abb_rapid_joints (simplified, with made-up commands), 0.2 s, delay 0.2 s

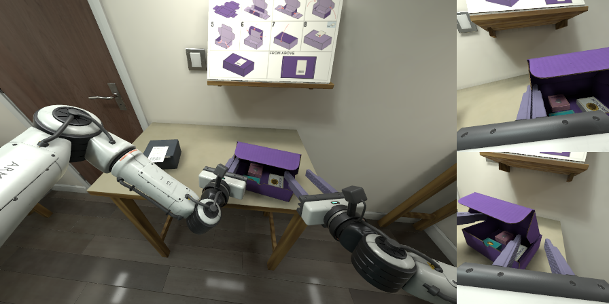R joints 46 61 -78 138 -16 -62 83, 503 -158 91, 93 23 -29, 24 -97 1, 60. L joints 92 22 -127 119 -9 -86 122, 557 44 91, 97 -18 -18, -18 -98 0, 1. Torso joints 340. Base. Camera 154 12 458, 75 12 -65, 15 -99 0
T_ROB_R: MoveAbsJ [45.8,60.9,-77.5,138.2,-15.8,-62.3,83.0], v10, fine, tool0;
T_ROB_R: g_MoveTo 59.9;
T_ROB_L: MoveAbsJ [91.6,21.6,-126.9,119.5,-8.6,-86.4,121.8], v10, fine, tool0;
T_ROB_L: g_MoveTo 1.1;
Set_torso [339.9];
Set_base [0.0,0.0,0.0];

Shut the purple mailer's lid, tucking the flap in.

T_ROB_R: MoveAbsJ [66.0,70.9,-74.1,140.3,37.5,-58.0,58.4], v500, fine, tool0;
T_ROB_L: MoveAbsJ [91.5,21.5,-126.9,119.4,-8.7,-86.6,121.8], v10, fine, tool0;
T_ROB_L: g_MoveTo 0.0;
Set_base [0.0,0.1,0.0];
